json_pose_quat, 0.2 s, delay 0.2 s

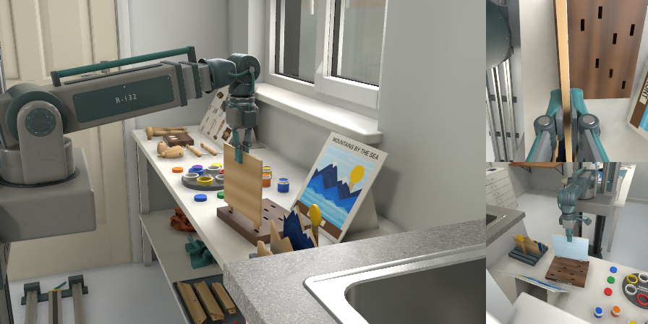R 535 88 203, 0 0 -100, 99 15 0, 5. Camera 101 -1089 562, 33 90 -28, 94 -35 0
{"arm": {"position": [0.535, 0.088, 0.203], "rotation": [0.001, -0.654, -0.757, 0.001], "gripper": 0.005}}

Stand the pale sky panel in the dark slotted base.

{"arm": {"position": [0.535, 0.088, 0.195], "gripper": 0.000}}
